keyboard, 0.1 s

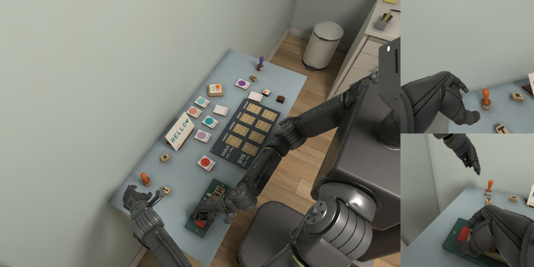R -28 949 238, -29 82 -49, -86 0 52, 17, tips 13 18 104, 13 59 105, 5 37 59, -8 34 53, -17 33 48. L -224 852 324, 13 82 55, 91 11 -39, 29, tips 12 -11 104, 12 -68 105, 5 -37 62, -8 -34 56, -18 -33 50. Base. Camera 1828, -3 84 54, 100 3 0

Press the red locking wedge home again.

R> r1 x15 ring 0 1 -1 L> x1
